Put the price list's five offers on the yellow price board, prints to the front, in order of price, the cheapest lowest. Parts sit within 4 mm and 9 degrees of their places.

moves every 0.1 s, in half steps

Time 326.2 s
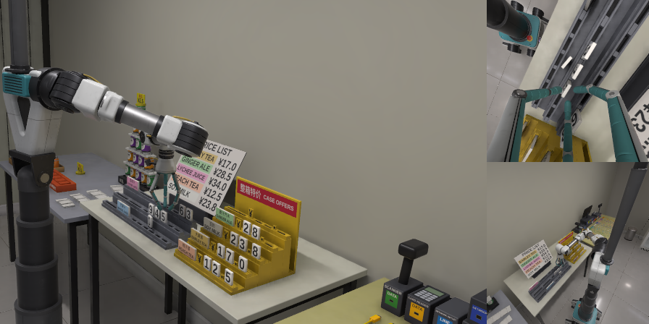C514 R432664711499600501578500563028t500479699i518510700m482510700e461576626

hold
hold
R498498499
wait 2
R500508500498502499500
R500520500
R498536499498502499500
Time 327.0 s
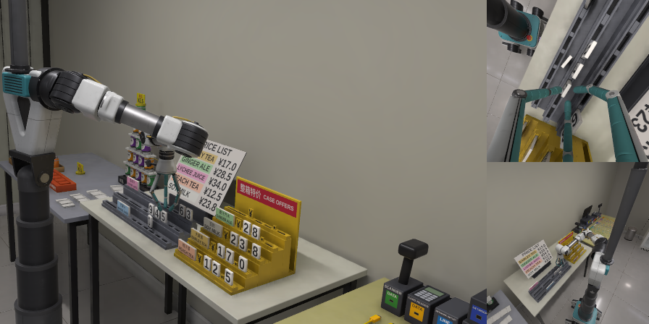C514 R432666711500600500578500562028t500479699i518510700m482510700e461577626

R498544499500502497500t500503500i497499500m503498500
R497542500t500505500i496497500m505497500
R496530499t500505500i496497500
R497516500t500505500i496497500m505497500
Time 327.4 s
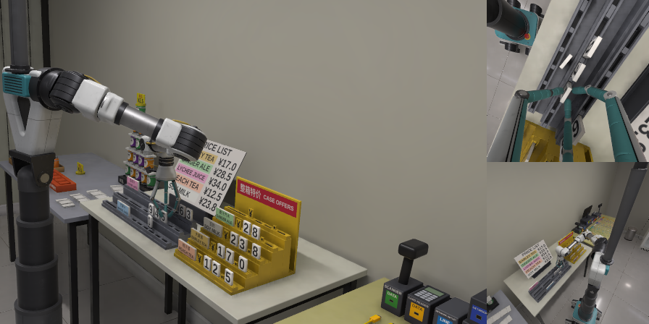C514 R432672711501600500579500562019t500484699i514508700m487508700e460580627

Rt500505500i495498500m505497500
R498502499500500500500t500505500i495498500m505497500
Rt500499500i495497500m505497500
R497498500t500499500i500499500m505496500
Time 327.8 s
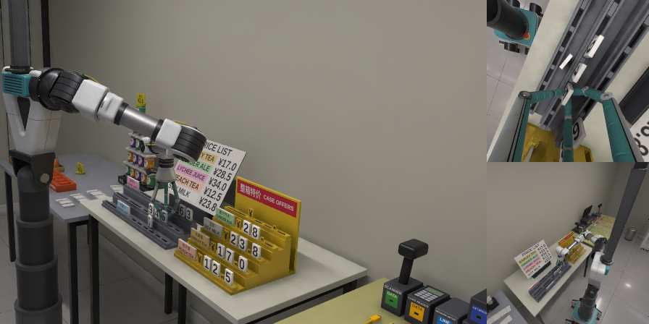C514 R432673711501600500579500562010t500487700i509506700m492506700e460580627

R497494500m506496499
R497480500t500504499i496498499m504497498
R497462500t500508497i490494496m508495495
R498436499t500512496i486492494m512492494
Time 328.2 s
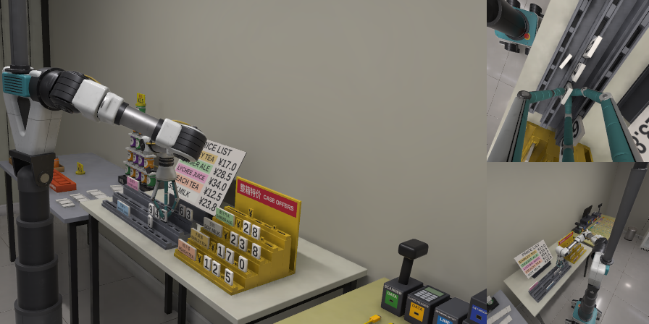C514 R432672711500600500579500562006t500486700i507504699m495504700e460580627

R502414494t500512496m513491494
R520396480m512491494e516444469
R542394462e517432442
R571410441
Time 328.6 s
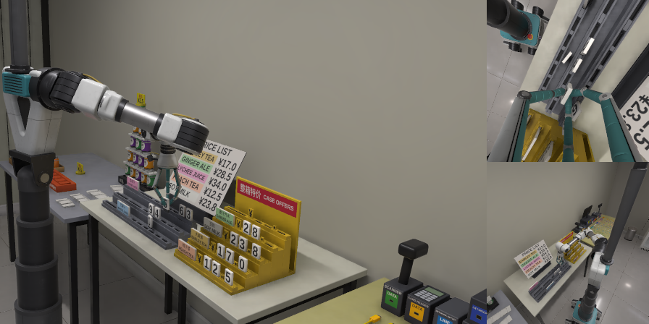C514 R434659710501600500579499562003t500488699i505504699m496504699e462572623

R591432424
R604454413
R610468408499500502500
R614476406
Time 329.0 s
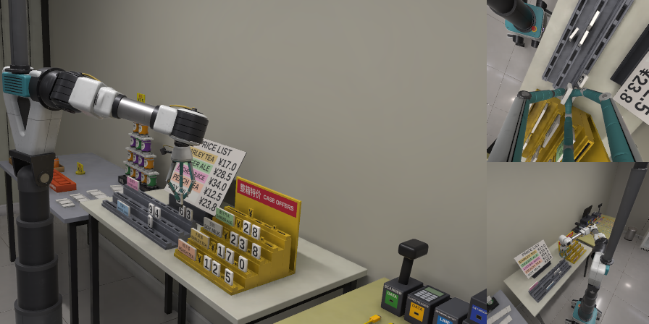C514 R451648697500600500579500562003t500488699i505504699m496504699e462563606

R616480405
R616480405
R616480405498498499500
R614480406
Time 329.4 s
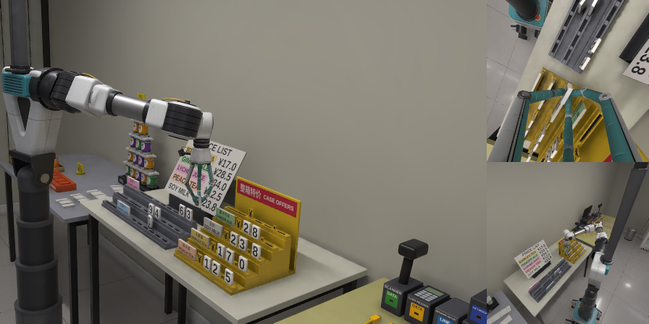C514 R470646682499600500579500562003t500488699i505504699m496504699e459556592

R614480406
R614480406
R614480406498500499500
R616480405
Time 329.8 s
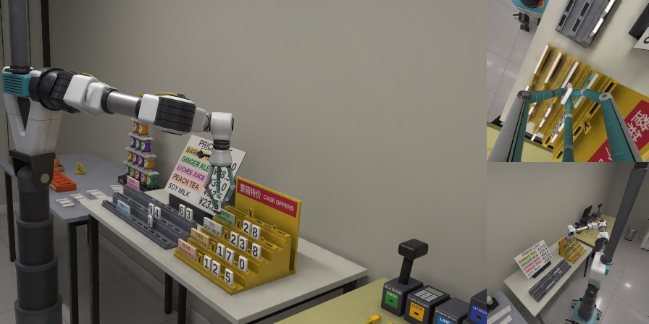C514 R486643669500600500578501562003t500488699i505504699m496504699e455551583

R616480405
R613480405
R614482403
R613482405498498499500
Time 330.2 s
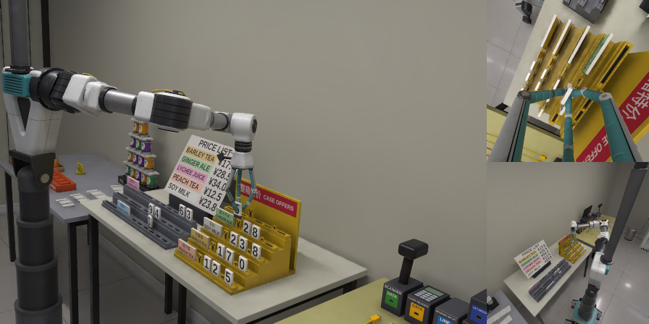C514 R507641652499600499578501562003t500488699i505504699m496504699e453548580

R614484406i489492495m511490495
R612496407
R605512412
R579536432500500500500
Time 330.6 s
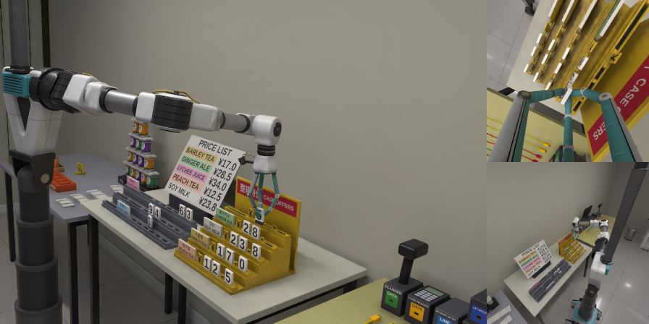C514 R526640637499600499578501563003t500487699i505504699m496503699e454549582

R552556454e520520536
R525558477
R510546490
R501526496
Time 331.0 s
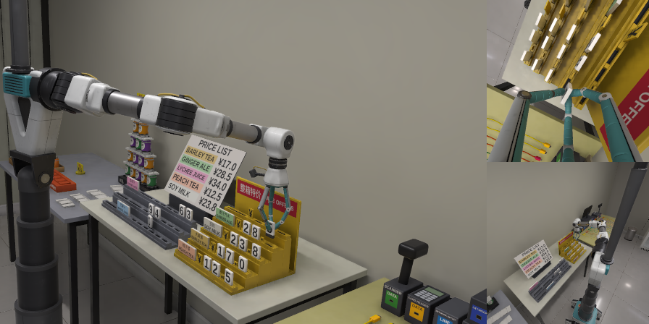C514 R533649631499600499578502563003t500487699i505504699m496503699e456552586

hold
hold
R496500499
hold
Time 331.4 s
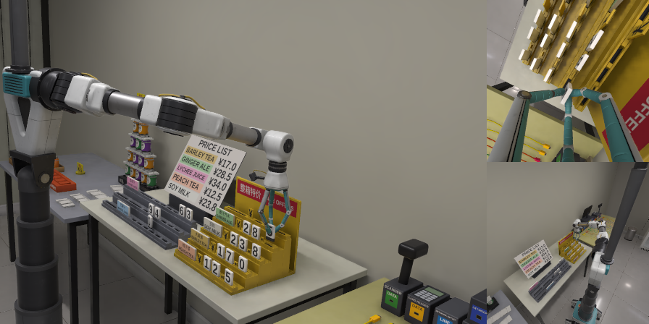C514 R533651631499600499578501563003t500487699i505504699m496503699e456552586

hold
hold
hold
R494496501
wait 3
R496500499503502502500
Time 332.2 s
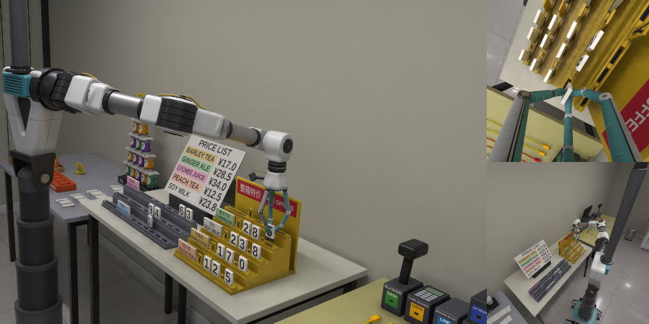C514 R533651631499600499578501563003t500487699i505503699m496503699e456552586

R495506496505504504500
R495512496505504504500
R495514496505502504500
R496516499
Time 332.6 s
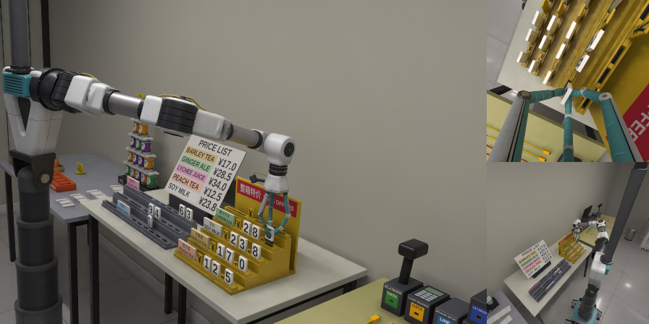C514 R533653631497600502579501562003t500487699i505503699m496503699e456553586

R497516498
R496516499500500500500
R496516499
R496514499
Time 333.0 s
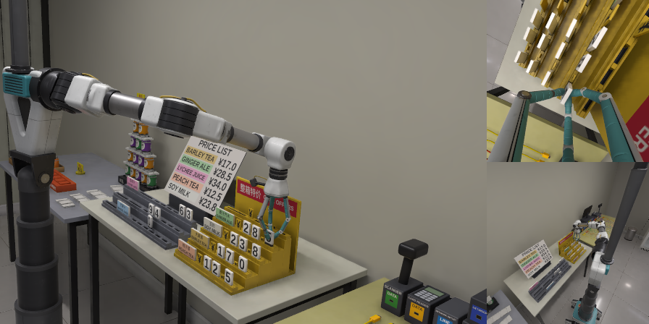C514 R533656631497600502579502562003t500487699i505504699m496503699e457554587

R496510499
R496506499
hold
Rt499512496i490493496m510490494
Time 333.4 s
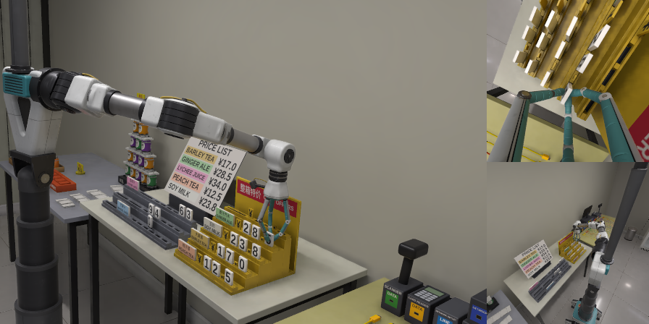C514 R533658631497600502579502562004t500487699i505504699m496504699e457554588

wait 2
Rt500506498i495496498m505495498
R497494500t500499500i500500499m500500501
Ri501500500m499500500
Rt500499500i501501500m499500500
R494492501t500499500i502501500m498501499
R494488501t500498500i503501500m497501500
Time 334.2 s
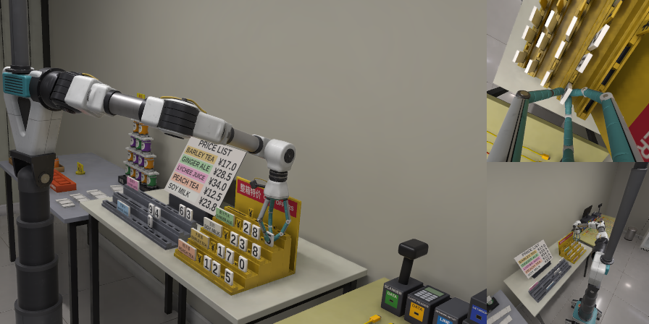C514 R533658631497600502579502562008t500485700i507505699m495505699e457554588

R496474499t500492500i509505500m488506500
R494460501t500493500i509505500
R485440513t500497500
R468428529t500502500i503501501m498501500
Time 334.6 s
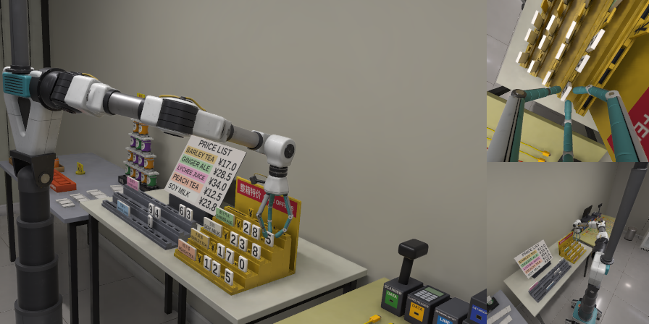C514 R532653631497600502579502562028t500478700i516510699m483510699e456553586

R446434554t500502500
R423450577501500498500
R407470595
R398486603501500498500
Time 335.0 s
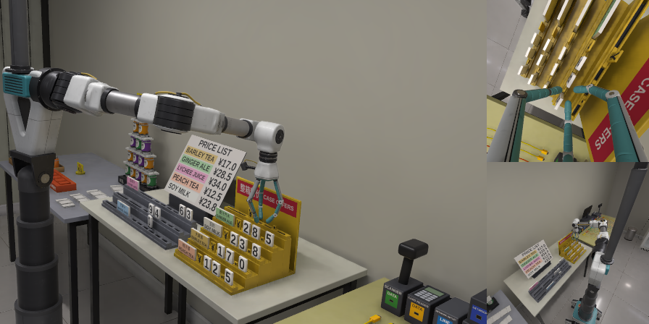C514 R525645640497600502579501562028t500480700i518510700m483511699e455550582

R396496607502500497500
R396500607
R395500608502500497500
R395502608502500497500
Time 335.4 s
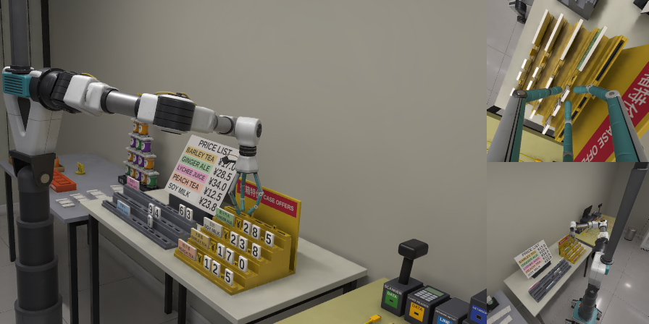C514 R507644659499600503579499562028t500480700i518510700m483511699e455551583

R395502608504500495500
R396502607
R395502608505498496500
R395502608e520524550
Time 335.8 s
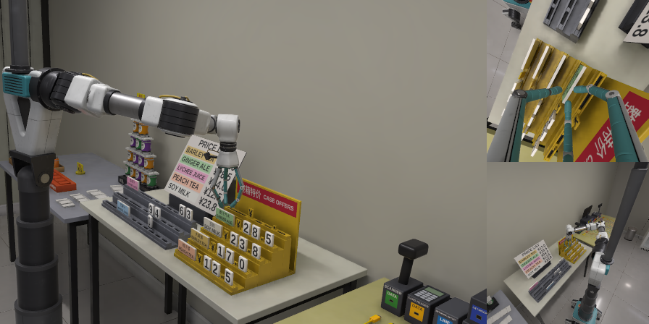C514 R491645676502600504579496562028t500480700i518510700m483511699e458554589

R395502608504498495500e521524559
R396502607e522526567
R396502607504500495500
R396502607
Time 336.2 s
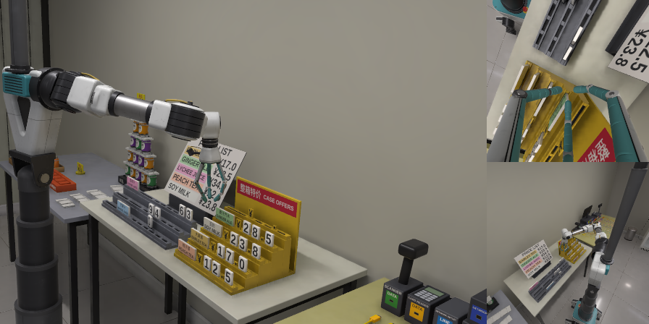C514 R475646693504600506578493562028t500480700i518510700m483511699e461558600

R396502607504500495500
R395502608
R394504605504500495500
R395504608e504536606
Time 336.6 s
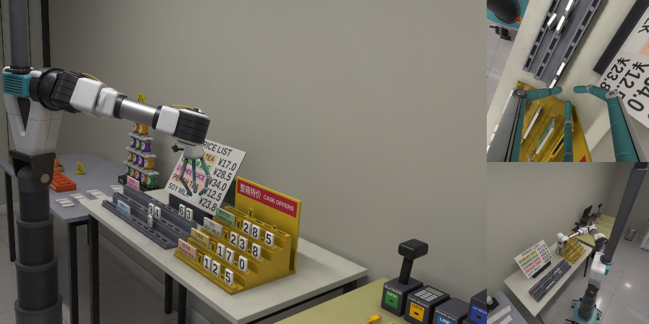C514 R459647711506600507578491562028t500480700i518510700m483511699e463565615

R396502607504500495500e499536610
R396502607504500495500e494532616
R396502607504500495500
R396502607504500495500
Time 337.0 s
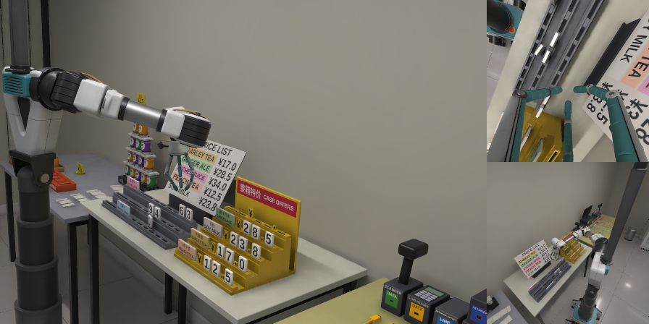C514 R443648728509599508578488562028t500480700i518510700m483511699e463571634

R395500608504500495500
R395502608504498495500
R395502608504498495500e458524624
R396502607e451518624
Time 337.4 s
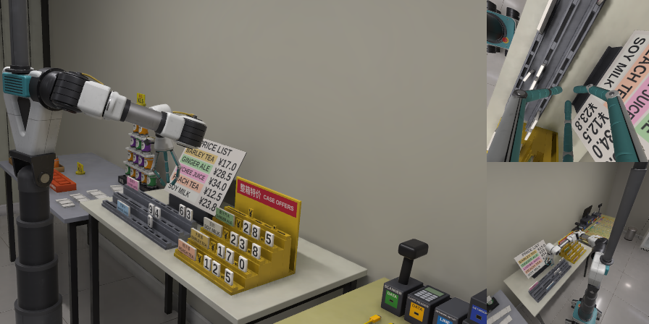C514 R428648745511599510577485562028t500480700i518510700m483511699e457576655

R394502605504500495500e443516620
R394502605504500495500e437514618
R394504605504500495500
R396502607504500495500
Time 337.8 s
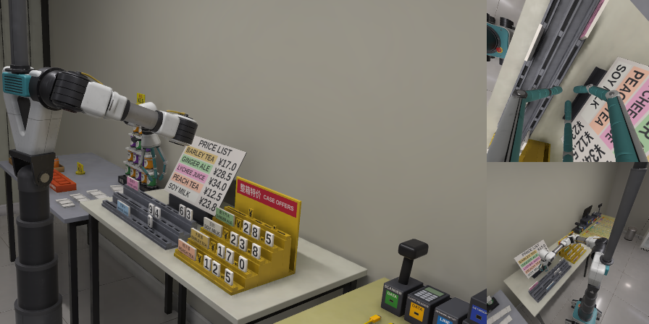C514 R412649762513598511577483562028t500480700i518510700m483511699e447579675

R396502607504500495500
R396502607e410502605
R397506605e403498600
R401510600502500497500e400498592
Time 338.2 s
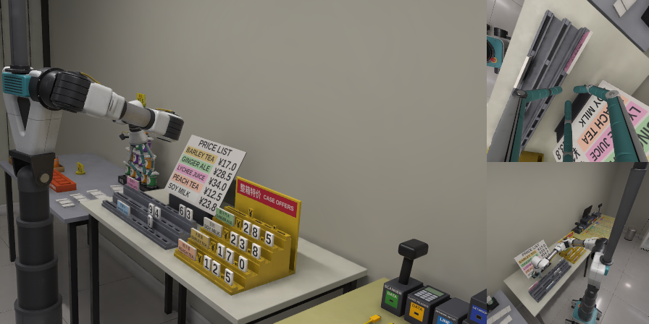C514 R396650780515598512576481562028t500480700i518510700m483511699e433579693

R413518587e406500577
R430524572
R455528546
R475530523
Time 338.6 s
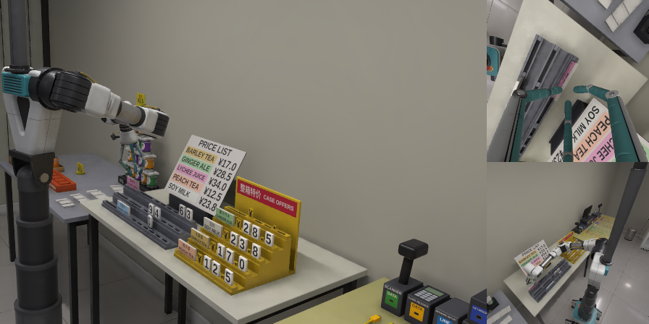C514 R384654792516598512576480562028t500480700i518510700m483511699e419580704

R490522507
R494512501
hold
hold
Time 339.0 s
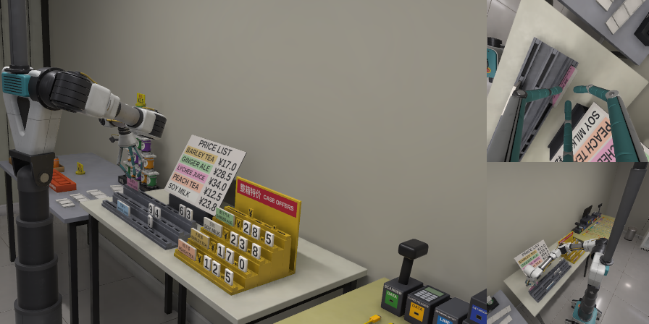C514 R383657793516598513576479562028t500480700i518510700m483511699e417581705

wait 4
R498500499
hold
hold
R498508499
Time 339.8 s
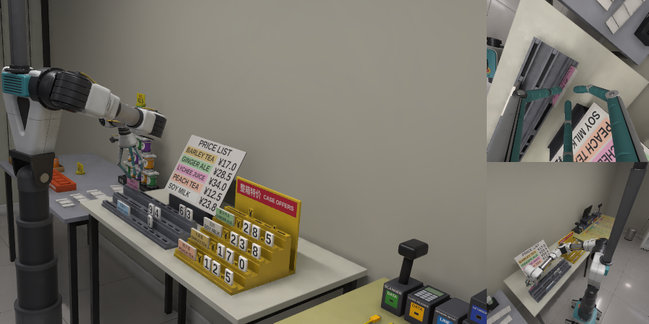C514 R383657793516598513576479562028t500480700i518510700m483511699e417581704

R497518498502498501500
R497534498
R497542498t500503500i497498500m502498500
R497538498t500505500i495497500m504497500
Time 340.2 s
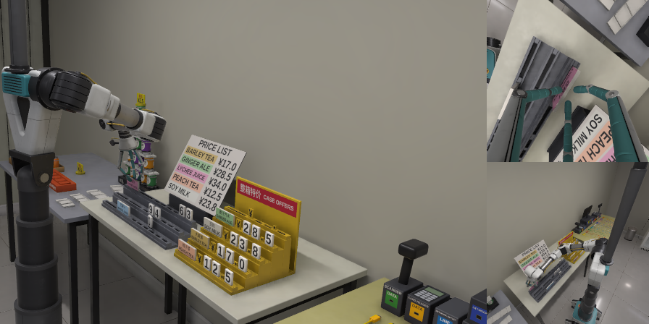C514 R383660793516598513576480562028t500480700i518510700m483511699e417584704

R496530499t500505500i495497500
Rt500505500i495497500m504498500
Rt500505500i495497500m504498500
Rt500505500i495497500m504498500
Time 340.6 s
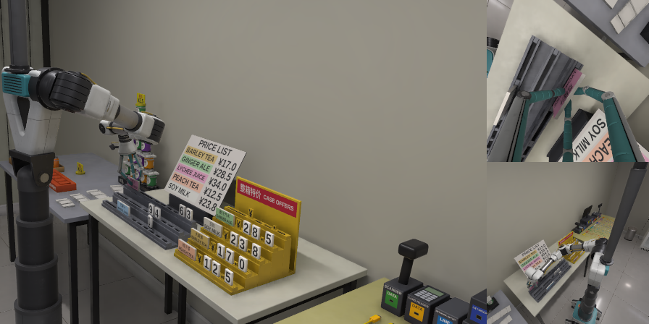C514 R383665793515598513576479562014t500487700i511506700m488507699e416586703

Rt500499500i495497499m504497500
R497500500i494496499m504497500
Rt500500499i494496499m504497500
Ri495496500m505497500
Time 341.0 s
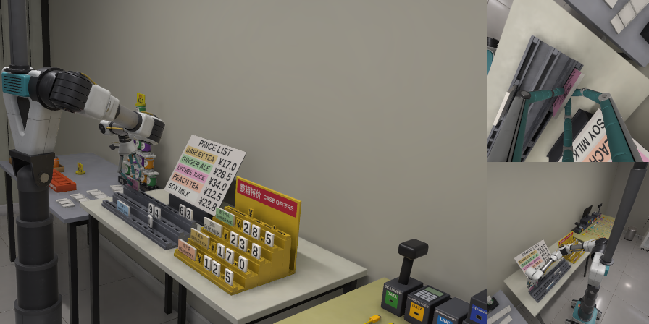C514 R383665793515598514576479562007t500485700i506504700m493505700e416586703

Rt500501500m505497500
Rt500503499i497497498m503498498
Rt500507498i492494496m508495496
Rt500511496i487492493m512493493
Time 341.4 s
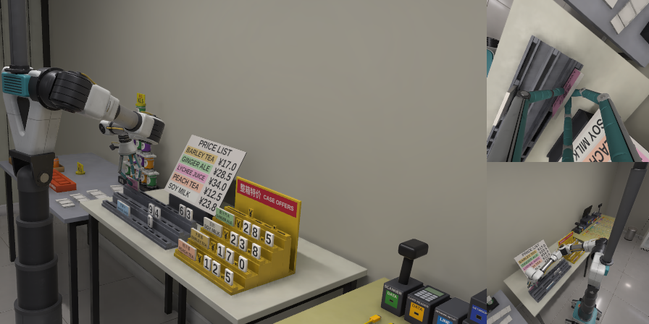C514 R383665793515598513576480562005t500486700i504503700m494503700e416586703

R498492499t500512496i485491493m514492494
R498480499m513492494
R498462499e509480504
R505440494e520470503
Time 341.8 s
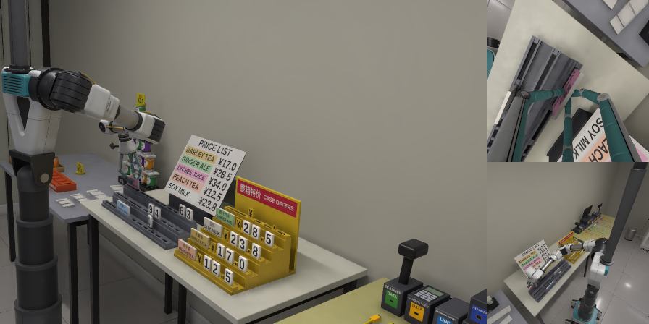C514 R383663793515598514576480562003t500487699i504503700m495503699e417585703

R515422484e535464494
R540420460e562468472
R569428437e584472449
R593446418e600482425
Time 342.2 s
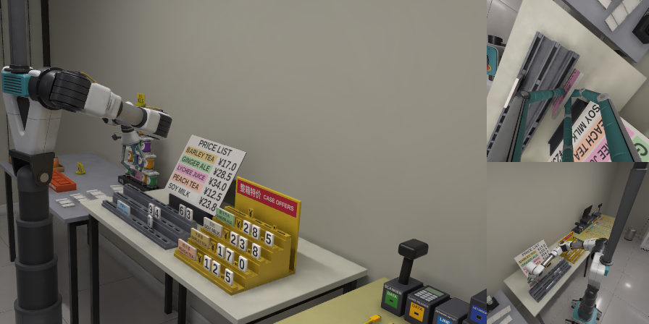C514 R388652788516598514576479562003t500487699i504503700m495503699e425580700

R606462407497500500500e602484412
R610472403496500502500
R610478403
R610480403496500502500
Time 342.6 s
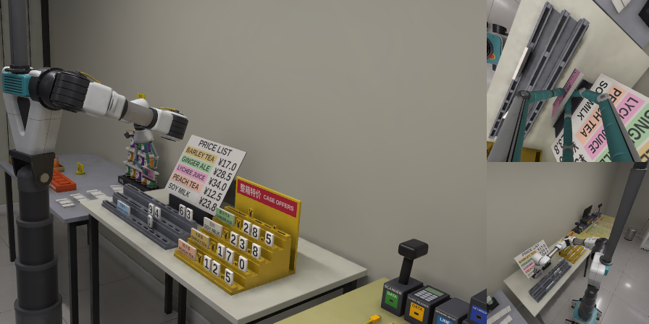C514 R404647775515598513576480562003t500487699i504503700m495503699e441578685

R610482403496500502500
R611482401495500504500e573478385
R611482401e567474383
R610480403498500503500e561472378
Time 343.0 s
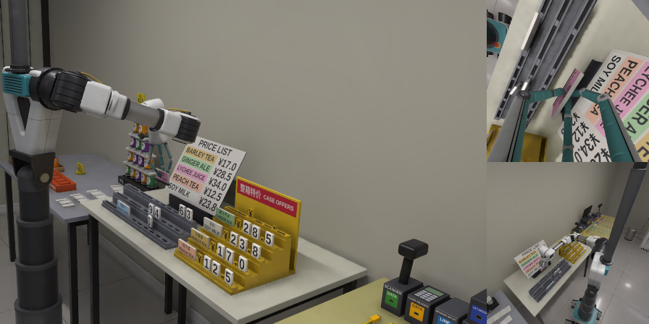C514 R424644758513598511576483563003t500487699i504503700m495503699e453575667

R610480403498500503500e552472379
R611480401496500502500e544470380
R611480401496500502500e537470380
R611480404496500502500e530468382
